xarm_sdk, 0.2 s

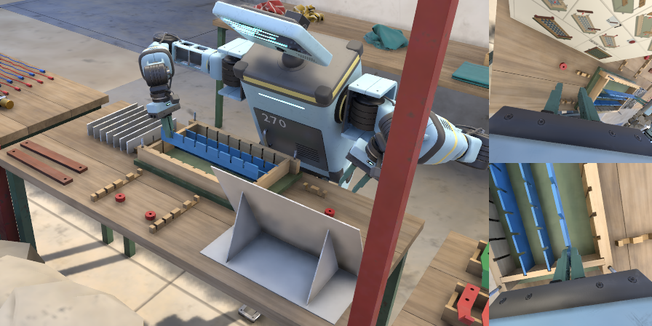R 313 -346 94, 0 26 -97, 100 0 0, 4. L 369 347 208, 0 -43 -90, 19 -88 43, 30. Base. Camera 1519 771 960, -72 -47 -51, -58 81 5
right.set_servo_cartesian([313.1, -345.6, 93.7, -179.9, -15.1, 89.8])
right.set_gripper_position(35)
left.set_servo_cartesian([369.3, 347.4, 208.1, 154.7, 4.8, 10.1])
left.set_gripper_position(235)
base.move(0.0, 0.0, 0.0)

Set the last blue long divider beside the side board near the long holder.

right.set_servo_cartesian([313.1, -345.7, 88.7, -180.0, -15.5, 89.8])
right.set_gripper_position(3)
left.set_servo_cartesian([369.4, 347.5, 207.9, 154.7, 4.8, 10.2])
base.move(0.0, -0.1, 0.0)
